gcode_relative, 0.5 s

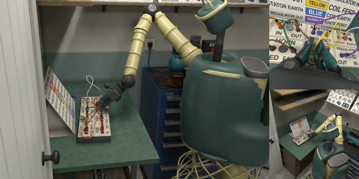R 674 -61 79, 70 13 -70, 18 -98 0, 11. Base. Camera 211 1372 813, 16 -91 -38, -98 -19 4

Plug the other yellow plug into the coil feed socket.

G91 G1 X0.8 Y0.8 Z4.3 A0.0 B0.0 C0.0 S25.8
